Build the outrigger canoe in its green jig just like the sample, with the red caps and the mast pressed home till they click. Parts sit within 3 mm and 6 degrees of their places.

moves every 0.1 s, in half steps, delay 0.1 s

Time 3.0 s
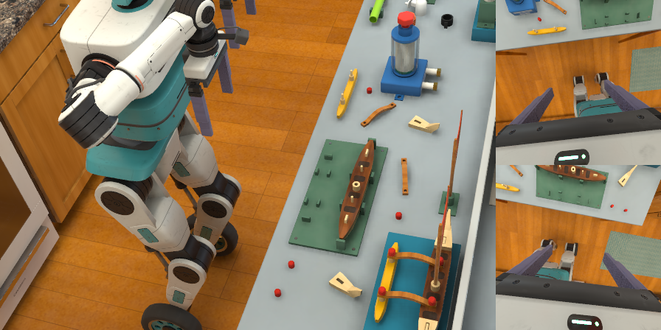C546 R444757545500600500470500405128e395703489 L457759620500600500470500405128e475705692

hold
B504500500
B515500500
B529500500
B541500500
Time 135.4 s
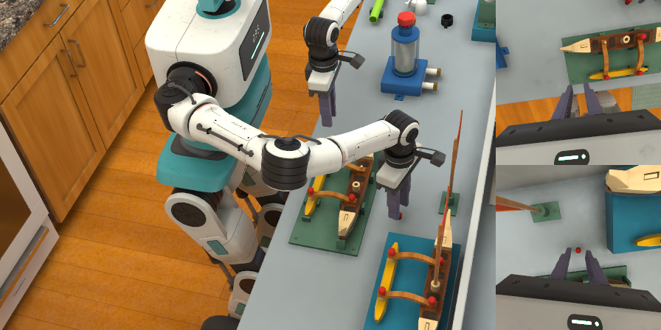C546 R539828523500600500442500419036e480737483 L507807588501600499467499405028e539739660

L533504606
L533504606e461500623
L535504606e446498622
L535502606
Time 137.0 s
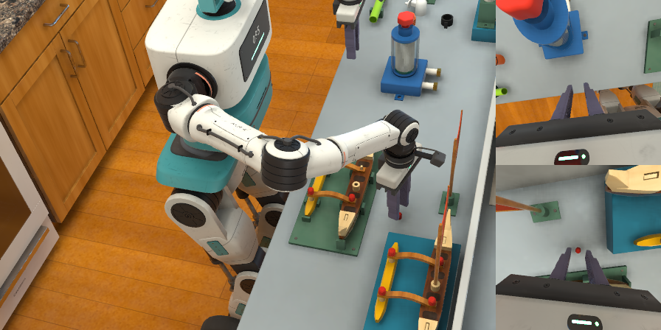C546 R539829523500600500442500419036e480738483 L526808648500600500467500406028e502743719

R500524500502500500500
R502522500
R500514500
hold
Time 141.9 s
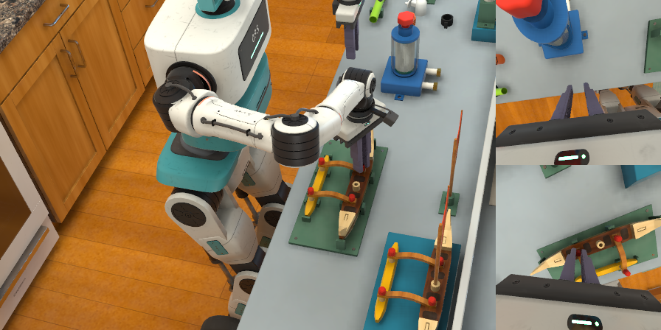C546 R521821553500600499424500435013e486731491 L526808648500600500467500406028e502742719

R500492500
R500490500
hold
hold
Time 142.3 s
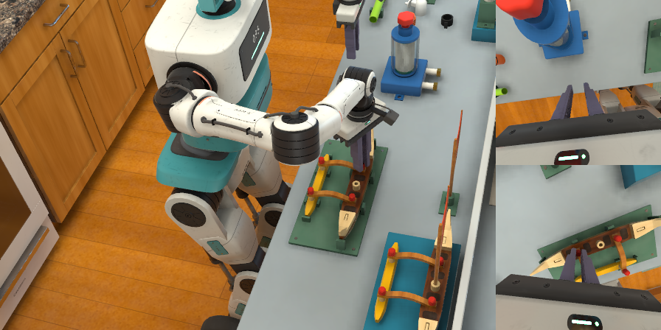C546 R521820553500600500424500435013e486729491 L526808648500600500467500406028e502742719

hold
R500504500
R500508500500500500515
hold
hold
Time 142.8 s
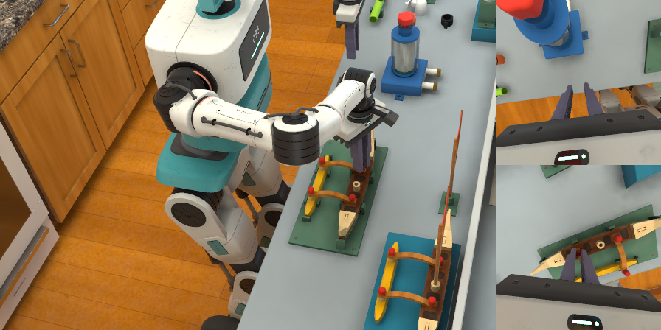C546 R521821553500600500424500435013e486730491 L526808648500600500467500406028e502742719

hold
hold
hold
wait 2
R500486500
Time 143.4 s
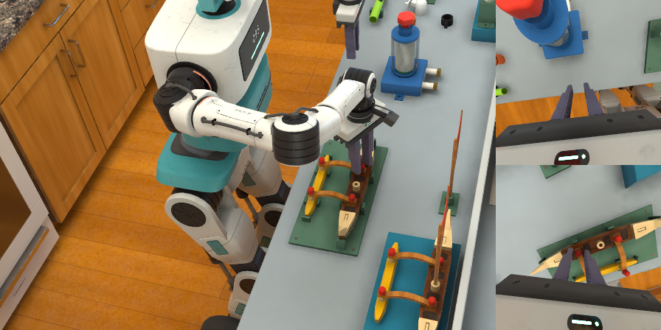C546 R521821553500600500424500435028e486730491 L526808648500600500467500406028e502742719

R502468498500502500503
R514444492500508500500
R527430487500516500500
R543432480500526500500
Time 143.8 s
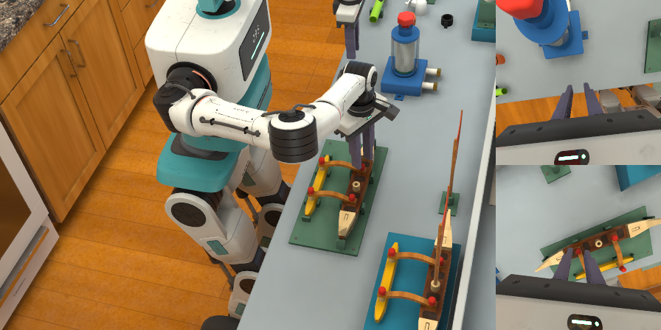C546 R524812552501600500421500438031e484725490 L526808648500600500467500406028e502742719

R556442474498534500500
R562446471498538500500
R562448471498538500500
R560448473500538500500
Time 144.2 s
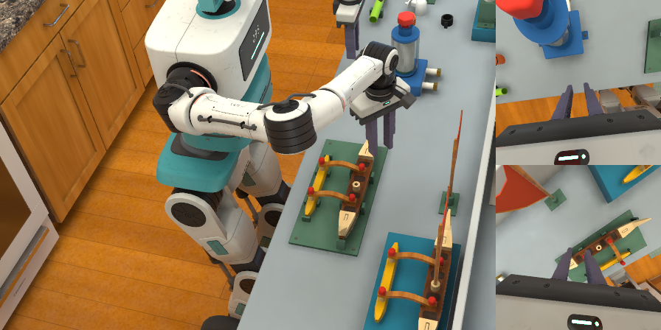C546 R536798546500600499408500461031e485721493 L526808648500600500467500406028e502742719

R560448473500538500500e510478524
R560448471498536500500
R562448471498536498500
R560448471498538498500
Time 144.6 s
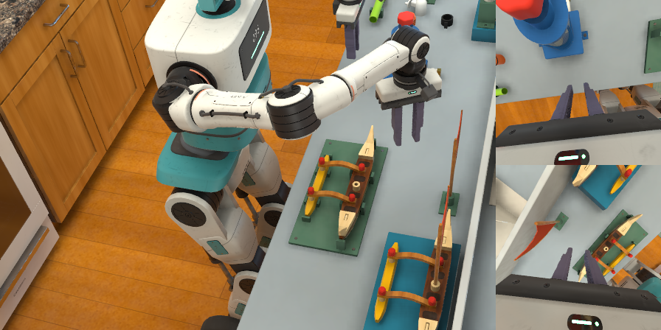C546 R549787540499600499401499489031e488717499 L526808648500600500467500406028e502742719

R560448471498538500500
R562452471498538500500
R562464473498536500500
R552504475498532498500
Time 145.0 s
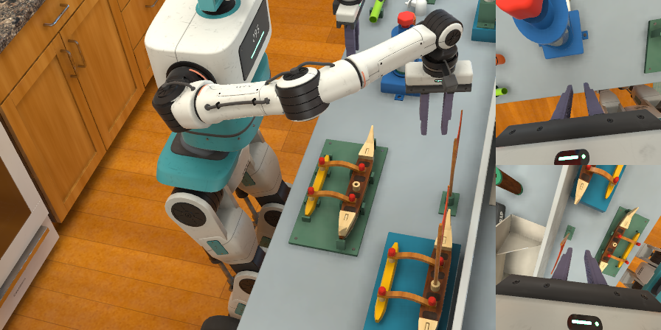C546 R563776533499600499402499518031e494716512 L526808648500600500467500406028e502742719

R541550479498526498500
R525584486498514500500
R511600496
R502598498498500498500
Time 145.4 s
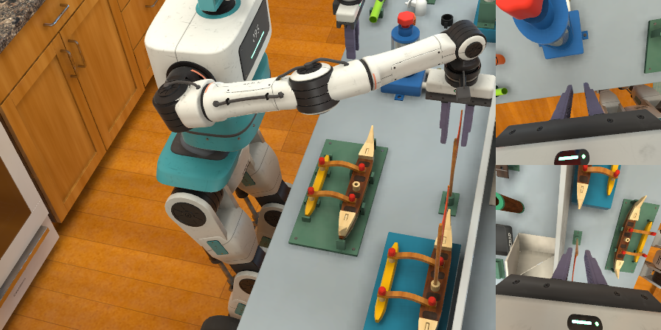C546 R570788530498600498406499533031e498726515 L526808648500600500467500406028e502742719

R500586498
R500562500
R500540500
R500518500
